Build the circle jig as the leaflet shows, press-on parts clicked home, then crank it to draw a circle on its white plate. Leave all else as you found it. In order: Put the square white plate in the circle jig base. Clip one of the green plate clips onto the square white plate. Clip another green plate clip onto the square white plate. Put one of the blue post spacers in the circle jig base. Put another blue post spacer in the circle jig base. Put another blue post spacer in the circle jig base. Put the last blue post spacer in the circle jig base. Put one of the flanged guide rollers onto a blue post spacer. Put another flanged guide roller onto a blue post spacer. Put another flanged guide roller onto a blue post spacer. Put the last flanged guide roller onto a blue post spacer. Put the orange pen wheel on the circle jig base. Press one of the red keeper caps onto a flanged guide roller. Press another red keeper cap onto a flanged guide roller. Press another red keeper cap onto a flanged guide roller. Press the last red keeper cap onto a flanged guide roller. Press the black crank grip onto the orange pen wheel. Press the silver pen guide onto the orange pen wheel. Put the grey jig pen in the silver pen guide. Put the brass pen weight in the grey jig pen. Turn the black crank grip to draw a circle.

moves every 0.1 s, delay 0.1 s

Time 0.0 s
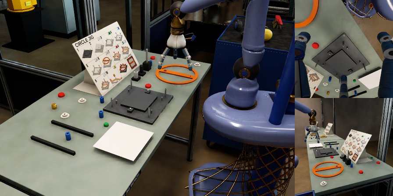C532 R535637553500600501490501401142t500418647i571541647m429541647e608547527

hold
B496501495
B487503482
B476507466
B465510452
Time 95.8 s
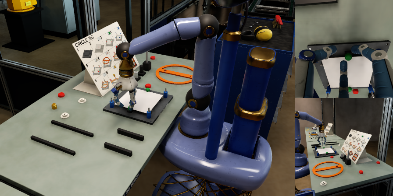C532 R477666507500600500450500586037t500474647i523513646m477513646e557579509

R448505503
R448505503
R448505502
R448505503
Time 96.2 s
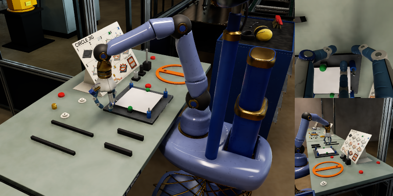C532 R457668508500600500449500586037t500474647i523513646m477513646e534583523

R449505503
R449506503500499501500
R448506503
R449505503
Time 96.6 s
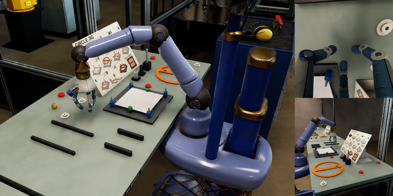C532 R432670510501600499449501586037t500474647i523513646m477513646e512595528

R451505502
R454505502
R461504502
R473503501
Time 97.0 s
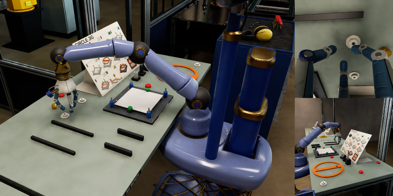C532 R411672511501600499449501586037t500474647i523513646m477513646e493612525

R488502501
hold
R500499500
hold
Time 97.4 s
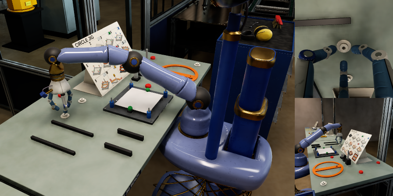C532 R406673512500600500449500586037t500474647i523513646m477513646e486621521

R500506500
R500516500
R500521500
R500519500
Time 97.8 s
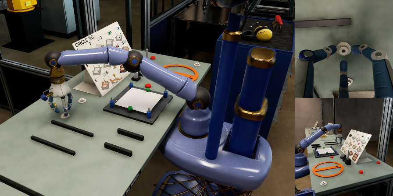C532 R406677512500600500449500586037t500474647i523513646m477513646e487621522

R500512500
R501505500
hold
Rm499501501
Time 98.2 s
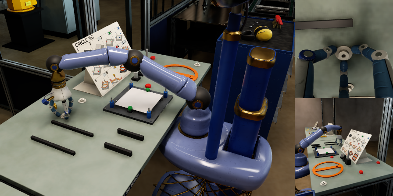C532 R406681512499600500449500586036t500474646i523514646m478513646e487620523

Ri500500501
Rt500505501i496498501m504498501
Rt500511500i491495500m508495500
Rt500508500i492495500m507496500
Rt500504498i493496497m507496497
Rt500506497i490494496m510494496
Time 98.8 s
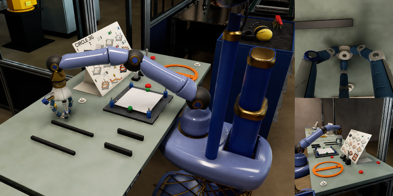C532 R406681512499600500449500586027t500481647i520512647m481511647e487620523

Rt500506497i490494495m511494495
Rt500507498i488494496m512494496
Rt500508497i487493495m513493495
Rt500509497i486492494m514492494
R502500499t500510496i485492493m515492493
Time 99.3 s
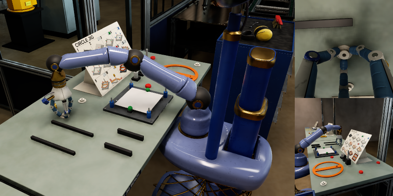C532 R406681512499600500449500586024t500482646i519510647m482510647e487620523

R506492499t500511495i484491492m516491492e504494504
R516484499i482492492m516490492e514481509
R530482499t500512494i481491491m517489491
R541482498t500513494i480490490m518489490
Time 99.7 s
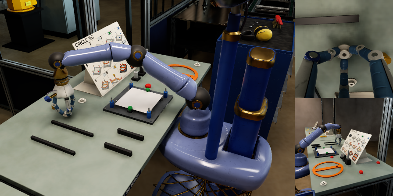C532 R411676511499600500449500586023t500482646i519510647m483511647e490616525

R547481497t500514493i479490489m519488489
R550480497t500515493i478489488m520488488
R552480497500501499500t500515492i477488487m521487487
R552481497
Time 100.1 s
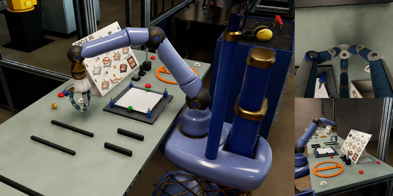C532 R432669510498600500449499586023t500483646i519510647m483511647e509597528

R552482497t500517491i475487485m523486485
R552485497
R553489496t500519490i473486483m525485484
R554494496m526484483
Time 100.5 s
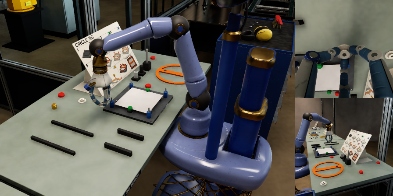C532 R455662508498600500449499586023t500483646i519510647m483511647e532584523

R554498497t500520489i472485482m526484482
R554500497
R554501497
R553502497500501499500e550505464
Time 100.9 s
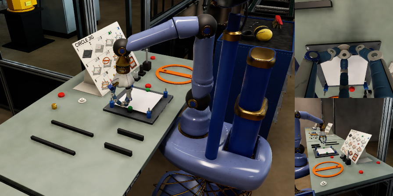C532 R479662507498600501449499586023t500483646i519510647m483511647e556579510

R548502497e546509468
R541501497e538511476
R534501497
R522500498
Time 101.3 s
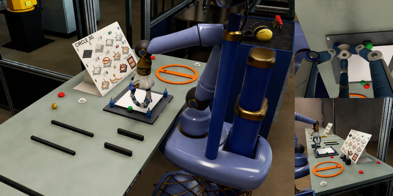C532 R499663505498600501450499587023t500483646i519510647m483511647e577583496

R509499499
hold
R500500500
R500500500500500499500
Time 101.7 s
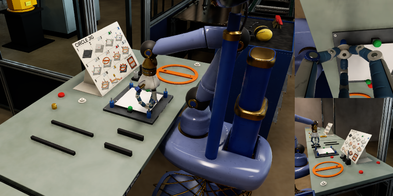C532 R503663505499600501450499587023t500483646i519510647m483511647e583585493

R500500500
R501501500
R502503500
R501504500
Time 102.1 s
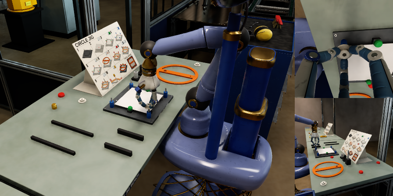C532 R504663505500600501450499587023t500483646i519510647m483511647e582585493

R500505500
R500506500
R500508500500500501500
R500510500
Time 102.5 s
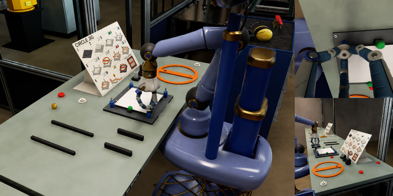C532 R504666505500600501450499587023t500483646i519510647m483511647e582585493

R501509500
R500506501
R500503501
hold
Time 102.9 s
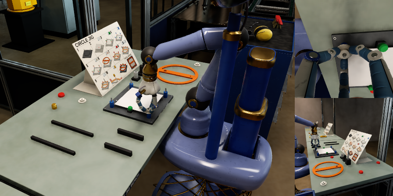C532 R504669505499600501450499587023t500482646i519510647m483511647e582585494

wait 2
Rt500514492i478489487m520488487
Rt500501498i492497496m506496496
Rt500492500i502503499m495502499
Rt500491501i504504500m493503500
Rt500491502i505505500m492504501
Rt500496501i504503500m496502501
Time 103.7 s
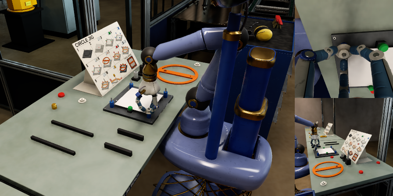C532 R504670505499600501450499587033t500475646i521512647m479512646e582584494

Rt500499500i501501500
R498499500t500501500
R489491503
R477484506
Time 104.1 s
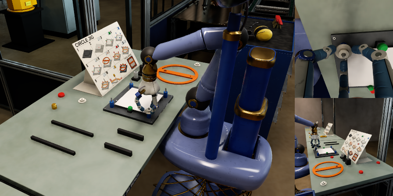C532 R503669505499600501450499587038t500473647i523514647m477513647e581584494

R463486509
R453492512
R449495514500501500500
R448495514
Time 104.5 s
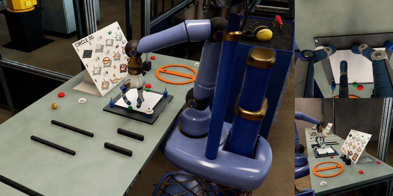C532 R485664510500600500450500587037t500474647i523513647m477513647e567580502

R448495514
R448495513
R449497515500501501500
R450501519
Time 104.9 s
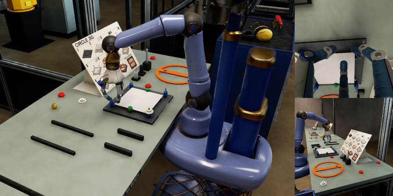C532 R463661516500600500451500587037t500474647i523513647m477513647e544580519

R452505522
R454509525
R456512528
R458515530
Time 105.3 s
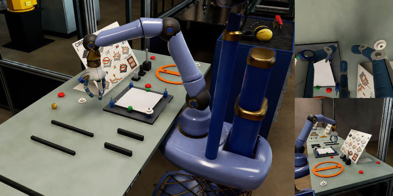C532 R442664527501600500452501588037t500474647i523513647m477513647e524588531

R460516530501501501500e464529518
R463515529
R468513525
R474510519
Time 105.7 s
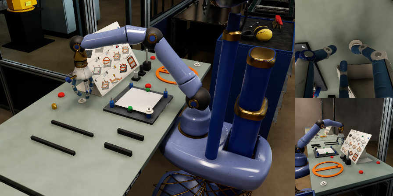C532 R425671540501600500453500588037t500474647i523513647m477513647e507601539

R485505511
hold
R500500500500500501500
hold
